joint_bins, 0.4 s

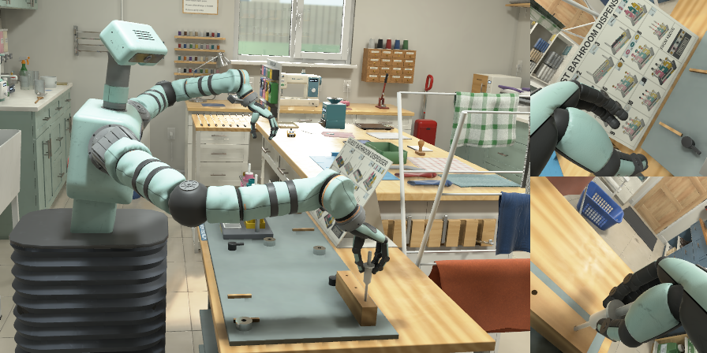R joints 49 71 -28 68 94 -71 22, 603 -501 135, 0 0 -100, 100 0 0, 11, tips 13 25 104, 20 49 106, 6 50 105. L joints 66 91 -40 110 114 -79 42, 500 316 274, 1 0 -100, -94 34 -1, 41, tips 13 -13 104, 20 -66 106, 6 -66 105. Torso joints 248. Base. Camera 156 -1682 631, 17 96 -24, 99 -17 5

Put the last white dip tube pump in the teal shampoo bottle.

142 135 129 129 139 108 135 0 128 128 128 128 128 128 128 128 128 128 128 128 128 128 128 128 128 128 128 128 128 128 128 128 128 128 128 128 128 128
